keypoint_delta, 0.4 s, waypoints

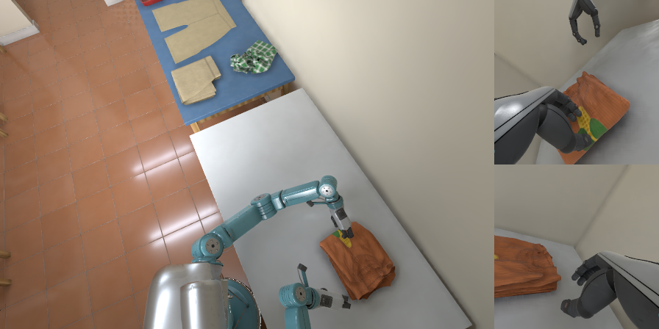R 166 1166 62, 23 96 14, 92 -17 -34, 41, tips 15 19 124, 21 75 126, 4 75 126. L 235 1240 314, 10 98 -15, -47 18 86, 37, tips 15 -21 124, 21 -73 125, 4 -73 125. Base. Camera 2118, -11 88 46, 99 12 0

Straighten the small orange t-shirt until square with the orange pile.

R500500500496501502504499499t500499500i500500500m500500500 L501487499496501507503499495t500504500i500497500m500497500 B500500500
